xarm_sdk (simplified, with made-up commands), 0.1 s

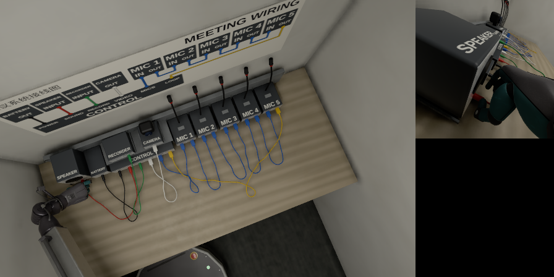R 774 94 41, 33 -1 -95, -3 -100 0, 9, tips 17 27 104, 17 68 105, 6 34 79, -9 31 76, -18 31 67. Base. Camera 497 -411 1404, 17 -7 -98, -42 -91 0
arm.set_servo_cartesian([774.3, 93.7, 40.6, 179.9, -19.0, -1.6])
arm.set_gripper_position(82)
arm.move_thumb(17.0, 26.9, 104.0)
arm.move_index(17.5, 67.9, 105.1)
arm.move_middle(6.5, 33.8, 79.2)
arm.move_ring(-8.5, 30.6, 76.3)
arm.move_little(-17.7, 30.8, 67.2)
base.move(0.0, 0.0, 0.0)

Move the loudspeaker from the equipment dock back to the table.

arm.set_servo_cartesian([774.5, 93.4, 40.5, 179.9, -19.0, -1.6])
arm.set_gripper_position(70)
arm.move_thumb(16.9, 27.3, 103.8)
arm.move_index(17.2, 67.7, 105.0)
arm.move_middle(6.5, 34.9, 82.6)
arm.move_ring(-8.4, 31.2, 78.1)
arm.move_little(-17.7, 32.8, 70.3)
base.move(0.1, 0.1, 0.0)
